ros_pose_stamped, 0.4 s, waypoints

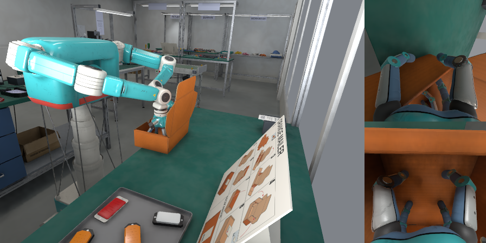R 511 -33 15, 0 0 -100, -73 68 0, 86, tips 0 -50 123, 50 0 123, 0 49 124, -50 0 123. L 523 135 50, 66 -1 -75, 52 72 45, 62, tips 0 39 123, 35 0 123, 0 -36 123, -39 0 124. Base. Camera 933 -836 475, -34 86 -37, 92 39 5
right_pose: {position: {x: 0.5106, y: -0.0329, z: 0.0153}, orientation: {x: 0.399, y: -0.917, z: -0.002, w: 0.001}}
right_gripper: {position: 0.0860}
right_thumb: {thumb_x: 0.0000, thumb_y: -0.0500, thumb_z: 0.1233}
right_index: {index_x: 0.0497, index_y: 0.0000, index_z: 0.1234}
right_middle: {middle_x: 0.0000, middle_y: 0.0493, middle_z: 0.1235}
right_ring: {ring_x: -0.0501, ring_y: 0.0000, ring_z: 0.1234}
left_pose: {position: {x: 0.5228, y: 0.1352, z: 0.0501}, orientation: {x: 0.349, y: 0.868, z: 0.129, w: 0.330}}
left_gripper: {position: 0.0615}
left_thumb: {thumb_x: 0.0000, thumb_y: 0.0386, thumb_z: 0.1234}
left_index: {index_x: 0.0355, index_y: 0.0000, index_z: 0.1232}
left_middle: {middle_x: 0.0000, middle_y: -0.0364, middle_z: 0.1233}
left_ring: {ring_x: -0.0386, ring_y: 0.0000, ring_z: 0.1236}
base: {forward: 0.0000, left: 0.0000, turn_left: 0.000}

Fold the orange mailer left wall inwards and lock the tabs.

right_pose: {position: {x: 0.5102, y: -0.0340, z: 0.0055}, orientation: {x: 0.400, y: -0.917, z: -0.001, w: -0.001}}
right_gripper: {position: 0.0890}
right_thumb: {thumb_x: 0.0000, thumb_y: -0.0503, thumb_z: 0.1233}
right_index: {index_x: 0.0463, index_y: 0.0000, index_z: 0.1240}
right_middle: {middle_x: 0.0000, middle_y: 0.0524, middle_z: 0.1225}
right_ring: {ring_x: -0.0496, ring_y: 0.0000, ring_z: 0.1236}
left_pose: {position: {x: 0.5275, y: 0.1360, z: 0.0466}, orientation: {x: 0.349, y: 0.868, z: 0.130, w: 0.329}}
left_gripper: {position: 0.0531}
left_thumb: {thumb_x: 0.0000, thumb_y: 0.0296, thumb_z: 0.1234}
left_index: {index_x: 0.0277, index_y: 0.0000, index_z: 0.1232}
left_middle: {middle_x: 0.0000, middle_y: -0.0362, middle_z: 0.1233}
left_ring: {ring_x: -0.0298, ring_y: 0.0000, ring_z: 0.1236}
base: {forward: -0.0001, left: 0.0000, turn_left: 0.000}
